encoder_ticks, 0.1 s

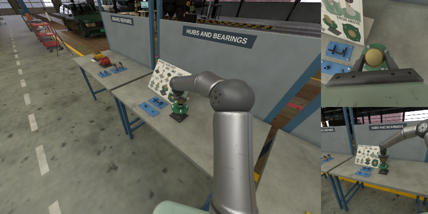R joints -8 38 21 84 -49 43 -111, 700 187 176, 52 -14 -84, -25 -97 0, 58. Torso joints 539. Camera 14 170 698, 73 17 -66, 23 -97 0
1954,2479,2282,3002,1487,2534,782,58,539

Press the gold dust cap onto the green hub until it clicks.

1948,2486,2273,2998,1480,2530,798,48,539
